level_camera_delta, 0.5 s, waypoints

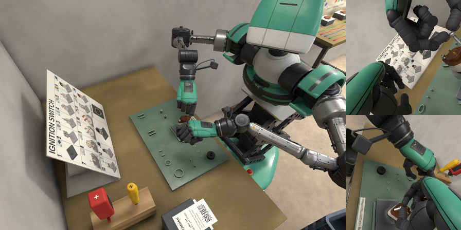R 71 618 575, -1 100 -2, 1 -2 -100, 0, tips 17 35 106, 19 54 107, 7 45 67, -10 42 59, -21 40 54. L 36 636 445, -59 79 -18, 81 57 -14, 3, tips 18 -34 107, 18 -60 108, 6 -43 74, -10 -40 66, -21 -39 60. Base. Camera 745, 0 74 67, 100 0 0

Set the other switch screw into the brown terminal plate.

R499504500502500500500t500502499i500498499m500499501r500500501l500500501 L500500500500500500501t500500500i500500500m500500500r499500499l500500499
